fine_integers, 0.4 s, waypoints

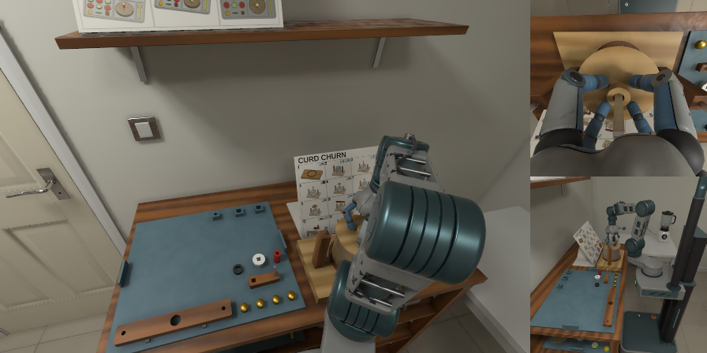R 384 -233 171, 1 0 -100, 73 68 0, 52, tips 0 -35 157, 35 0 157, 0 36 158, -35 0 157. Base. Head -13 38. Camera 24 143 708, 77 -18 -62, -23 -97 0
38394,-23306,17107,12451,28763,-9,5201,0,-3539,15705,3531,0,15739,0,3562,15753,-3511,0,15704,0,0,0,-2285,6638

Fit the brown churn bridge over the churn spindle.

38394,-23307,19386,12451,28762,-10,8270,0,-5152,15706,5140,0,15738,0,5161,15753,-5110,0,15703,-2,-3,2,-2258,6626
